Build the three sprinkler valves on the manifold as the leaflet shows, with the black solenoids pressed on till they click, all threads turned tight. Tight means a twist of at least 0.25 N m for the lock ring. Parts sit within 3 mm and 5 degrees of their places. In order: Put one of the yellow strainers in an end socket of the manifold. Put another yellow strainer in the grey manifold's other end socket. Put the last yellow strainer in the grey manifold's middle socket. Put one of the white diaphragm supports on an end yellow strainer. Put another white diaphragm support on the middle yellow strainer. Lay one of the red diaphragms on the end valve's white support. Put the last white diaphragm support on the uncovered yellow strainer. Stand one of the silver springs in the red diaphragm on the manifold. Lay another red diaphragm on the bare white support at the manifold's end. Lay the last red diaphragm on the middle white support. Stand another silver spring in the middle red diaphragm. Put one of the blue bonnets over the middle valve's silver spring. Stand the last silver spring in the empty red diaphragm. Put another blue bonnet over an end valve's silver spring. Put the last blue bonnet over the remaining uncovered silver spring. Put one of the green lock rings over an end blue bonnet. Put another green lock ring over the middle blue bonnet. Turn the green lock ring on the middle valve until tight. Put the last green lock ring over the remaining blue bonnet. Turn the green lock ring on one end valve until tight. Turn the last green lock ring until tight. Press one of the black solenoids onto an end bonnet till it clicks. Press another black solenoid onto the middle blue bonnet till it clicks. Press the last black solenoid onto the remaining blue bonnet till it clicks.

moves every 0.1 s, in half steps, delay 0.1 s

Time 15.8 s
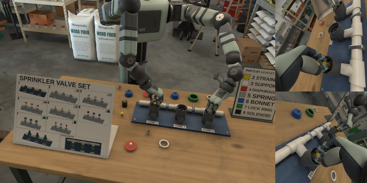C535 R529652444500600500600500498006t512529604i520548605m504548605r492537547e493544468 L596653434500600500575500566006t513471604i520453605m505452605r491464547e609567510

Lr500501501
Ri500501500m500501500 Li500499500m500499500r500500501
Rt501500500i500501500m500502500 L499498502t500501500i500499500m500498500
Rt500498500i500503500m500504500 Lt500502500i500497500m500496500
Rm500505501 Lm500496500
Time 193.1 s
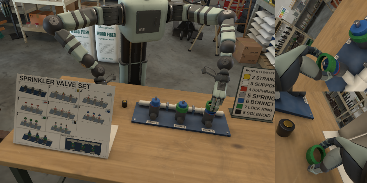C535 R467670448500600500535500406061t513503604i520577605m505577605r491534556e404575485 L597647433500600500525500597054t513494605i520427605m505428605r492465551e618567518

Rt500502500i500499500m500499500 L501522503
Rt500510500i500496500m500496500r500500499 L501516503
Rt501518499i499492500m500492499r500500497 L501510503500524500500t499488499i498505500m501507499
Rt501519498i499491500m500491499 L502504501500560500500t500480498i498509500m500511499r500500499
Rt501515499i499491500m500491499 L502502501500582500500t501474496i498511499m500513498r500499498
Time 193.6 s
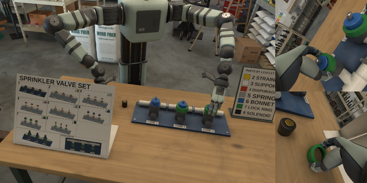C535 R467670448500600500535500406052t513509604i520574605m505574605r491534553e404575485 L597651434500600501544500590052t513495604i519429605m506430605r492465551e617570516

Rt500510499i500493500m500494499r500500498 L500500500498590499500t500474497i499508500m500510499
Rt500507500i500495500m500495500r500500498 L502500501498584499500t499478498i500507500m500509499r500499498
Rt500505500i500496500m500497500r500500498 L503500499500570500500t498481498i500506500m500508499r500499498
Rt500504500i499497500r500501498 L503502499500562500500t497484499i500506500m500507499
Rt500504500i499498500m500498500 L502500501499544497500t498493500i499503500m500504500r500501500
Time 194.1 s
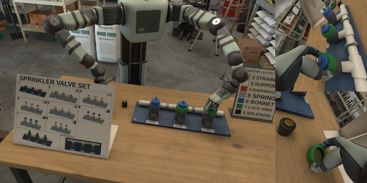C535 R467670448500600500535500406054t513507605i520573605m505573605r491534550e404575485 L597651433499600500592501538052t515494605i520428606m506429605r492464547e601577504

Rt500505500r500501500 L501500503499520497500t499500500i499500500m500501500r500501501
Rt500506500i500497500m501497500 L501500503500504500500t499501500m500499500
Rt500507500 Li499500500
Rt501508500r500500499 L502502504500480500500t499500500i500499500m500499500
L501500503500454500500t499501500i500499500m500499500
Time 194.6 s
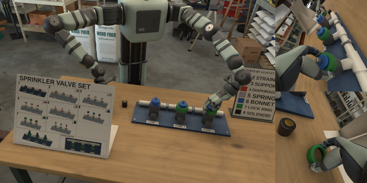C535 R467670448500600500535500406054t512507605i520573605m506573605r491535550e404575485 L597652433500600500593500536056t515496605i519427606m506428606r492465548e600577504

Rt501507500 L500496504500440500500t499505500i500494500m500494500r500500501
L499496506499430502500t499506500m500493500r500501504
Rm499496499 L498496503499412502500t498504500r500501505
L499496502499398502500t499501500r500501504
Rt500506500 L499496502500392500500t499499500r500501503e527500528
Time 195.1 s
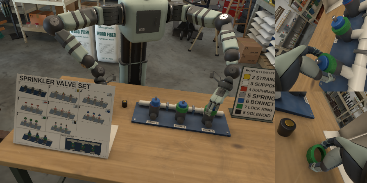C535 R467670448500600500535500406053t513507605i520574605m505573605r491535549e404575485 L597651433499600500545500590068t513502605i519421606m506421606r492466553e616569516

L502498501500390500500
L502500501500392500500r500500502
L500500500499394502500
Rt500508500m501497500 L500500500500392500500e434522439
L500500500500394500500t500498500i500502500m499502500
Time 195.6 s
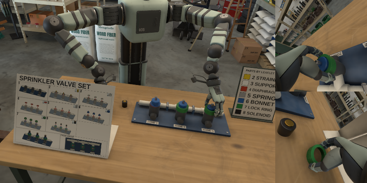C535 R467670448500600500535500406054t513507605i520574605m505573605r491535549e404575485 L597651433499600500447500585067t513501605i519421606m506421606r492466556e610572510

L500500500500398500500t500496500i500505500m499504500
Ri499496500m500496500 L502502501501410498500t500496500m500505500e378516435
L500500504501444498500t500501500i500504500m500505500
Rr500501499 Lt500502500i500504500m500505500
Ri500496500 L503500507500496500500i500504500m500504500
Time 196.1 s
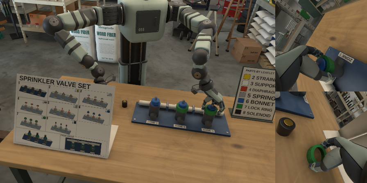C535 R467670448500600500535500406053t513507605i520574605m505573605r491535549e404575485 L596651433500600499407501537059t513499605i519427606m505427606r492466556e589575498

Lt500490500m500503499r500500499
Lt500499500i501500500m500501500r500501500
Lt500499500i501500500m500501500r500501500
Lt501487500i500507500m500508499r500500499
R501494503 L502498501500520500500t502472497i499514498m500514497r500500497
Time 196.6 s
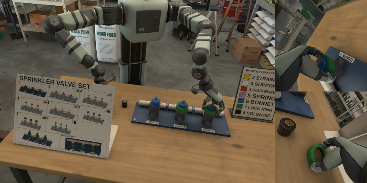C535 R467670448500600500535500406053t513507605i520573605m505573605r491536548e404575485 L597651433500600500407501537054t512497605i520431606m505430605r492467555e589575498

R502484501 L502498501500554500500t502464493i498517497m500518495
R503474502500498500500 L502498504500580500500t502469495i499513498m500516496r500500497
R508456502500488500500 L502498504500594500500t501472496m500515497
R511440502500476500500 L502498504500604500500t500476497i499509499m500512498r500500498
R521438501500470500500 L504498505498610499500t499480498i499507499m500510498r500500498e573490561
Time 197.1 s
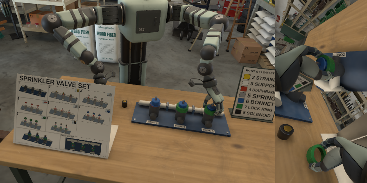C535 R468661448500600500543500410053t513507605i520573605m505573605r491536548e400573491 L596651433500600501456499590050t514496605i520433605m505432605r492467551e610569510

R532440498500466500500 L504498505498610499500t498483499i499506500m500509499r500500498
R548446499500464500500 L506498501498610499500t497486499i499505500m500508499r500500498
R559454496500464500500 L506498501498610499500t496487499r500499498
R569460495502466501500e541468445 L509498501498610499500t495488499i500505499m500507498
R573464496502466501500e547472442 L510498499498608499500i500504500m500506499
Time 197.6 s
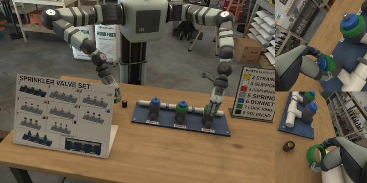C535 R481647447500600500570500429053t513507605i520573605m505573605r491536548e404567485 L596652434500600501554499584051t515496605i520433606m505431605r492466548e614568514

R562472498500472500500e543476453 L510498499498588499500t494489500r500499499
R549478497500478500500 L508498498498568499500t492490500i499503500
R542482497500482500500 L508498498498560499500t492491499m500505499r500499499
R546480498500480500500 L508498498498550499500t495495500i499502500m500503500
R560472497498474499500 L507498500498528499500t500499500i500501500m500501500
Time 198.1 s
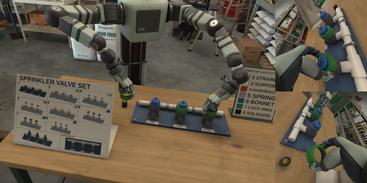C535 R495641446500600500584500446053t513507605i520573605m505573605r491536548e414561476 L596651434499600501594500534053t515496604i521431606m506430605r492464547e600578504

R573466496498468499500 Lt501501500i500501500m500501500r500501501
R577464498500464500500 Lt501501500i500501500m499500500
R572466497500466500500 L503498502500492500500t500501500i499501500
R559472499501474498500 L502498504500470500500t500502500i499500500m500499500
R547476500501478498500 L501498506500450500500t500504500i499498500m500496500
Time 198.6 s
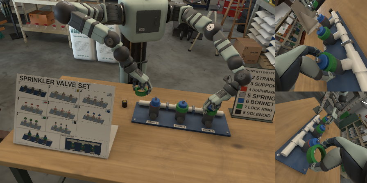C535 R514633445500600500596500473053t513507605i520573605m505573605r491536548e429554467 L597652433499600501592500539056t516498605i521428606m505429606r492465548e602576505

R539478501500480500500 L501494506498442499500t499506500i499492500m500491500r500500503e551454536
R545478499498480499500 L500496504500430500500t498503500i499491500r500501505
R555476498498476499500 L498498503499410502500t497500500i499495500
R550478498500476500500 L497498501499396502500m500499500r500500504
R536482499500482500500 L499498502500392500500t498498500i500501500r500500503
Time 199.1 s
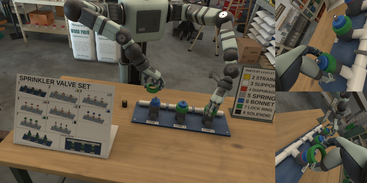C535 R527627444500600500600500494053t513507605i520573605m505573605r491536548e441550463 L597652433499600500540500592069t514502605i520420606m505420606r492466553e615565515

R519488500500490500500 L499498502500392500500
L497498501500392500500e472504473
L498498499500394500500r500500501
L498500499500392500500
L499498497500392500500t500497500i500502500m500503500
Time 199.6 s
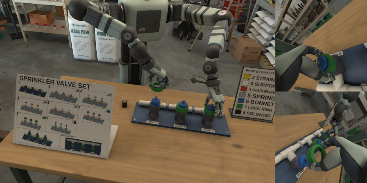C535 R530625444500600500600500499053t513507605i520573605m505573605r491536548e444549462 L597651433499600500444500583067t513501605i520421606m505421606r492466555e606566507

L500500500501394498500t500495500i500505500m500506500
L498502503501416498500t500499500i500508500m500504500
L497500505500456500500t501500500i500503499m500505499
Li500503499m500505499
Lt500496501i499500500m500501500
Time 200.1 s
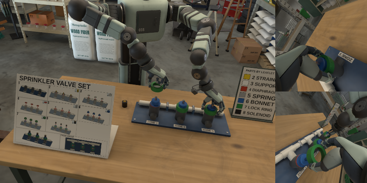C535 R529626443500600500600500499053t513507605i520573605m505573605r491536548e444549462 L597651433500600500407500537059t513499604i520427605m505428605r492466556e588572497

Lt501484500i499506500m500505499r500500498
Lt501471497i499512499m500511498
Lt502462492i499517498m500516496r500500497
R499500502 Lt502466493
R499500502 Lt502469493r500500498
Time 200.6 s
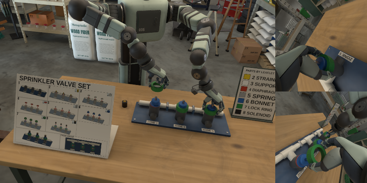C535 R529626444500600500600500499053t513507605i520573605m505573605r491536548e444549462 L596652433500600500407500537050t513493605i520431605m505429605r492466553e587572497

L503498502t501474496i499512499m500513498r500500498
Lt501478497i499510499m500511498r500500498
Lt500483498i500507499m500508499r500500498
R501500503 L502498501500504500500t500488499i500504500m500505500r500500498
R502510501 L502498501500534500500t500490500i500502500m500504500r500500498
R503524499 L501498503498570499500t500491500r500499498
R505542496e510532487 L502498504498592499500i500502500
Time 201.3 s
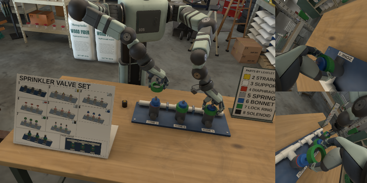C535 R529627443500600500600500499053t513507605i520573605m505573605r491536548e444550462 L597652433500600500415500553052t513495605i520431605m505430605r492466549e596569501

R505560496 L504498505500602500500t500486499i500504500m500505499
R502570497 L502498504500608500500t499482499i499505500m500507499r500499499
R501564498 L502498504500610500500t498481499i499506500
R499550502 L503498502498610499500t497483499i499505500m500506499
R499534502t501507499 L506498501497610501500t497485499r500499500
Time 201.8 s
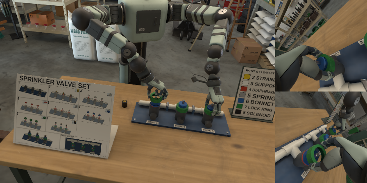C535 R530644442500600500600500499053t513507605i520573605m505573605r491536548e447560459 L596652434500600501495499600052t515495605i520431605m505430605r492464547e614563514

R499524502 L506498501497612501500t496485499
R502518501 L507498500498612499500m500505499
R502512501500512500500t501513499i499494500m500494499r500499501 L506498499498598499500
R500504500500534500500t501519498i499490500m500491498r500499500 L506498499498576499500t494486499i500505499
R502500501500548500500i499492500m500493499r500500499 L507498497498562499500t494485499m500506499
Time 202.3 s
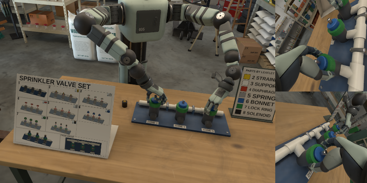C535 R529649442500600500600500492052t514507604i520572605m505571605r491535549e448563458 L596652434499600501579500561052t516495605i520431606m506430605r492464547e607570508

R503500499500554500500t501518498e496510500 L508498495498556499500
R503500499499566502500t501516499i499494500m500494500 L507498497498542499500t496493500i499503500m500504500
R503502499499588502500t502515499m500495500 L504498498t500501500i499501500m499501500
R503502499499598502500t501514499i499495500e560508490 Li499500500m499500500
R503502499497594501500t501514499m500496499 Lt498501500
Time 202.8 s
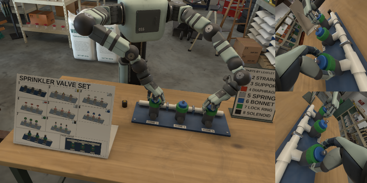C535 R529649442500600501574501433052t513506604i520572605m505571605r491536548e453564457 L596652434500600501595500531054t518495605i521429605m506428605r492464547e599580503

R504500498497586501500t501514499i500496500r500501499 L503498499498496499500t498501500i499500500m500499500
R502500497497574501500 L502498501498476499500t499502500
R502498497497564501500t502514500i500498500m500498500e590514506 L501498503499454502500t499505500i499496501m500495500
R501498498496560502500e588506514 L500496504499446502500t498506500i499492500m500493500r500501504
R501498498497552501500t502509500m500499500e578490518 L498496503500438500500t497503500r500502505
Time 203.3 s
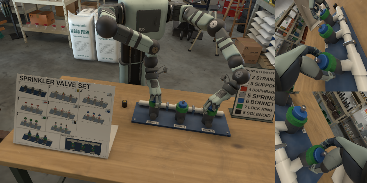C535 R530649442500600500513500401053t511504604i520570605m505570605r491537547e477565458 L597652433500600500586500552062t516499605i520425606m506425605r492464547e607570508

R502498497497528501500t501502500i500499500m500499500 L497498501500418500500i500497500r500502506e544468539
Rt501499500i500501500m500500499e519488507 L497498501499400502500r500501504
Rt502500500m500501500 L497498501500394500500t499499500i500501500r500501503
R497498501500490500500t502500500i500502500e493484500 L497498501500394500500r500500502
R496500500502456501500i500502500m500502500e464462497 L498498499500402500500
